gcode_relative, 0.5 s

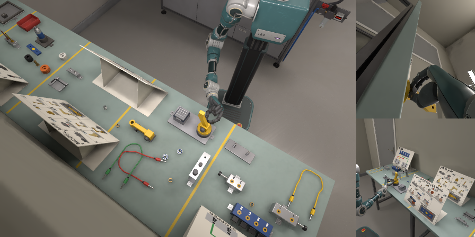R 521 -137 75, 96 -28 2, 27 93 27, 9, tips 15 32 124, 23 54 124, 6 56 125, -10 43 56, -22 42 51. Base. Camera 1037 -130 1076, -43 -14 -89, -33 94 0

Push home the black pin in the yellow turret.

G91 G1 X2.8 Y-0.9 Z0.3 A0.0 B0.0 C0.0 S0.0
